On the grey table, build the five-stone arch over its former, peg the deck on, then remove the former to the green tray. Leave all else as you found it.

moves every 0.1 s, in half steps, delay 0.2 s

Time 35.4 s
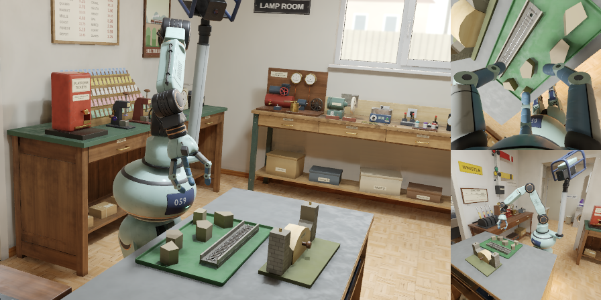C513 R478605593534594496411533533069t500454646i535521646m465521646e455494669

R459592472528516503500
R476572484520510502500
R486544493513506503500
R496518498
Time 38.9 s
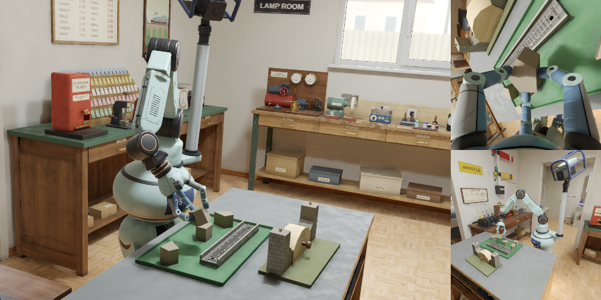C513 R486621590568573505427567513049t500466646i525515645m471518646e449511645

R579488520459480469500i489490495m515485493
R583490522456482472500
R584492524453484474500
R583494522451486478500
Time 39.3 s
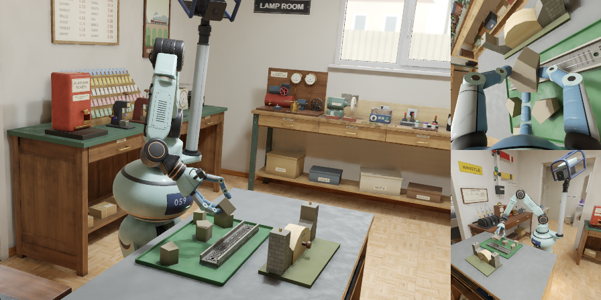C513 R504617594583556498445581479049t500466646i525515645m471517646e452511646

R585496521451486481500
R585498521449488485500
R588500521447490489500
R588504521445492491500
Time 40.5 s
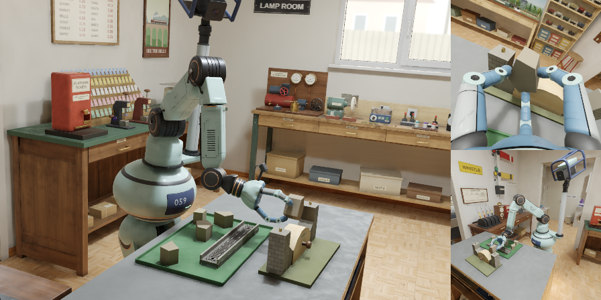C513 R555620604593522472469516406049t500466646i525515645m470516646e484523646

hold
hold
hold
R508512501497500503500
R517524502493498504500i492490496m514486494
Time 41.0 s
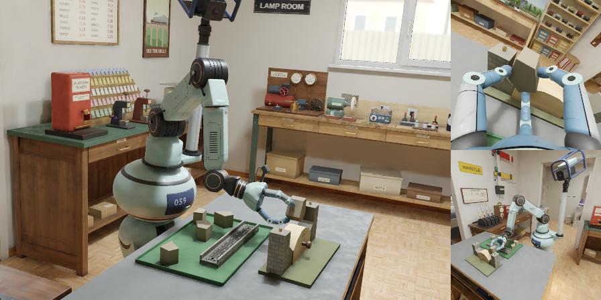C513 R556621604593522472468513406049t500465646i525515645m470516646e486524646

R517526504493498504500
R509522505495500504500
R505516506
R502514506t500512497i494493498m511490496
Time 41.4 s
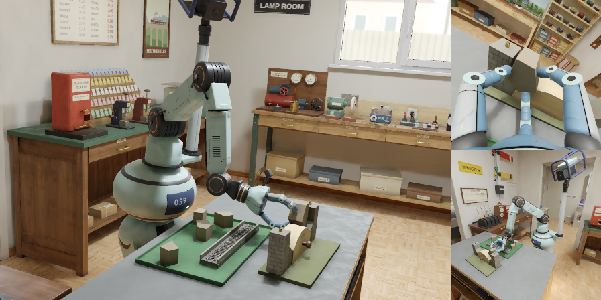C513 R558624604593523472469509405049t500465646i525515645m470516646e489527645

R503508503t500504499i498497499m504496499
R501504502t500499500i501501500m499500500
Rt500497500i503502500m497501500
Rt500495500i504502500m496502500
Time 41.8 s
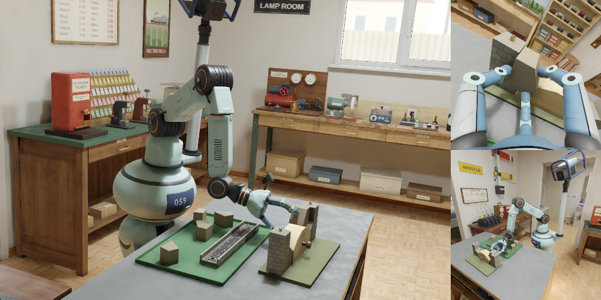C513 R560628605593524471469508405049t500465647i525515646m470516646e490529644

Rt500489500i513507501m490506500
Rt500492500m492505500
Rm495504500
hold
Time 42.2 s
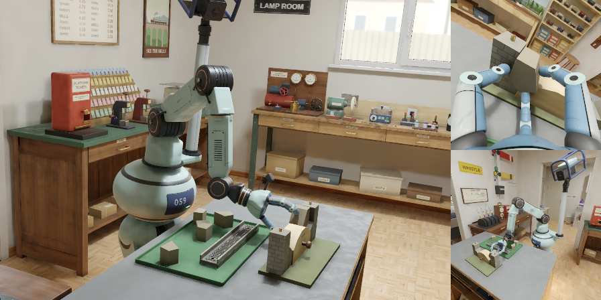C513 R560628606593524471469508405060t500459647i530517646m466519646e490530644

R497500500
R485500504501498504500
R473498505505498509500
R470498486510500518500
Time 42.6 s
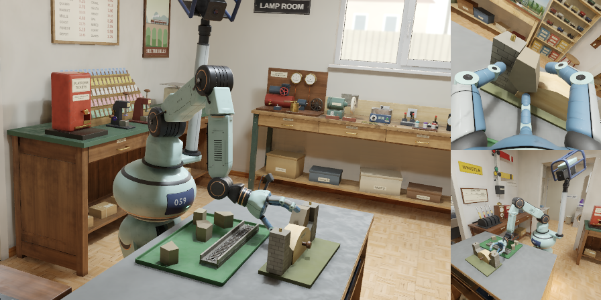C513 R559628606593524471469508405075t500454647i539522647m461523646e490530644

R473500465513500525500
R482500460511500522500
R493500464506500513500
R509502477502500506500
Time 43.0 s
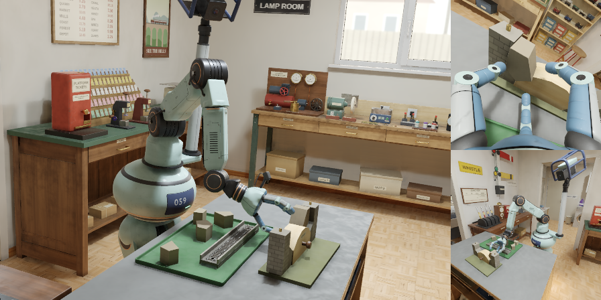C513 R553628603589537474468510406075t500454647i539523647m461523646e485524646

R520500486
R519500492t500501500
R513500494
hold
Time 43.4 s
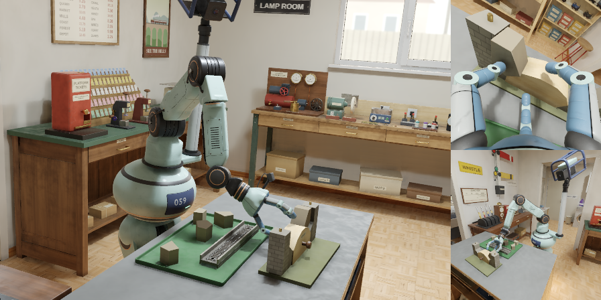C513 R554628597587543475468510406075t500454647i539523647m461523646e484523646

hold
hold
R479494512
R458486522498498501500t500498500i503501500m497501500
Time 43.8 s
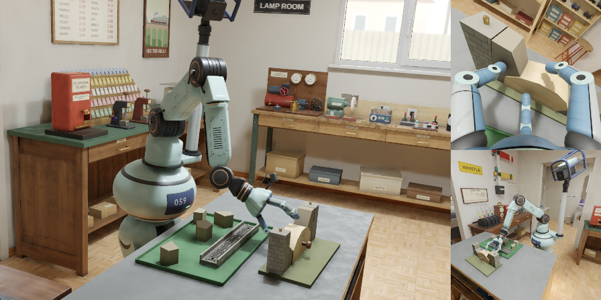C513 R556628596587543475468510406074t500455647i539523647m461523646e485523646

R447474523488490507500
R446468519476478512500m498501500
R440468516467466517500i501501500
R432470512461460522500t500499500
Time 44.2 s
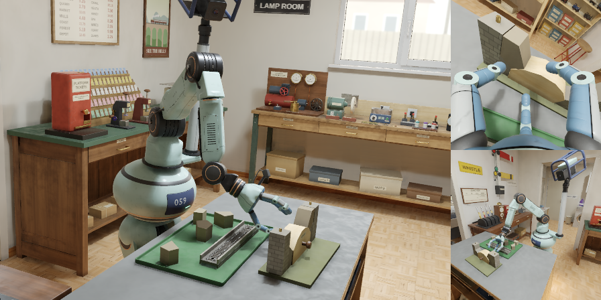C513 R548625600586544476470506405077t500453647i541523647m459523646e481519647

R430476509458458522500
R431480508457456523500
R434486508459456523500
R435490507459456523500
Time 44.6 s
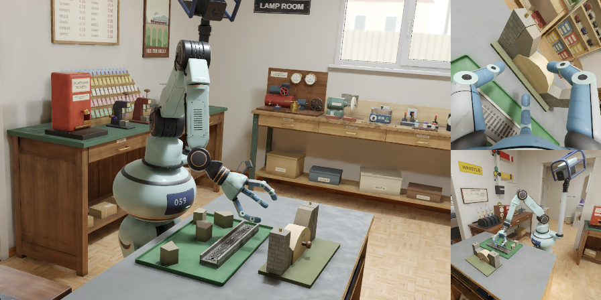C513 R534619603585551485498476403079t500452647i541524647m459524646e471511651

R439494504461454522500
R437494503461452522500
R440496503462452523500
R443500503462452523500
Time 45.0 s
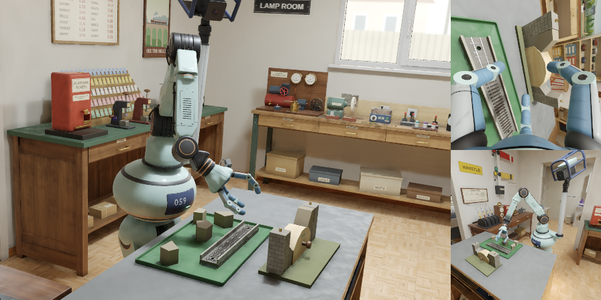C513 R522617605580560494529453417079t500452647i541524647m459524646e463506654

R446502501465452521500
R446506501467450522500
R449508501469448523500
R453510500472448523500
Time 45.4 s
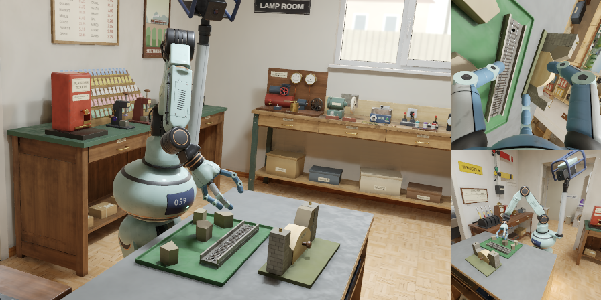C513 R507617606569573502565440454079t500452647i541524647m459524646e459503656

R454514501474446522500
R456518500477444522500
R462524501481444521500
R469530500483444520500
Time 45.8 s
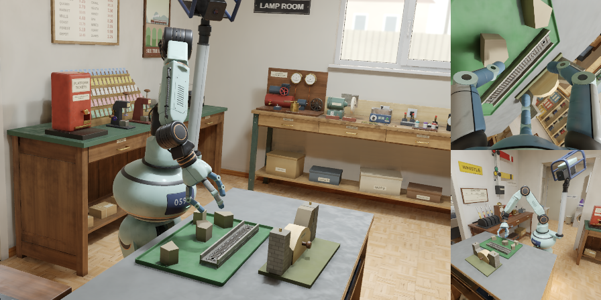C513 R496620606554584509584446498079t500452647i541524647m459524646e458502657

R477534501487452516500
R487532500493464514500
R494520499496478508500
R500510500500490503500
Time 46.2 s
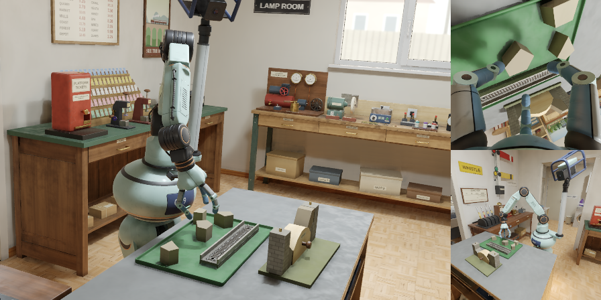C513 R488627607536592516583460538079t500452647i541524647m459524646e459504654

R500504500
hold
hold
hold
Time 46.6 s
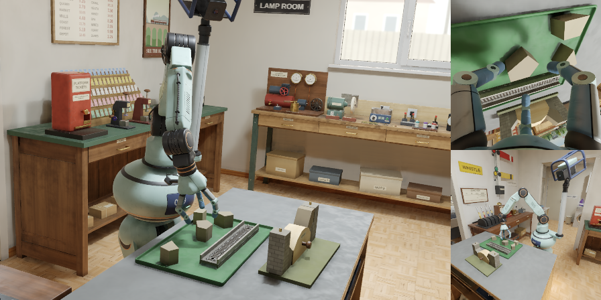C513 R487630607531593518580464548079t500452647i541524647m459524646e460506652

R500516500
R499532498498500501500
R499536498
R500532500t500506500i495497500m505497500
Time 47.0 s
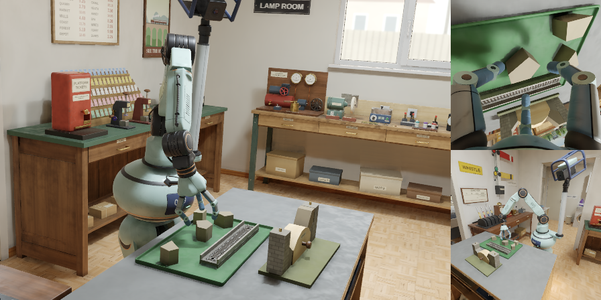C513 R487632607531593518580464548079t500452647i541524647m459524646e461507651

R500530500500502500500t500512500i490494500m510494500
R500524500t500512500i490494500m510494500
R500514500t500512500i490494500m510494500
R500506500t500509500i499500500m501500500
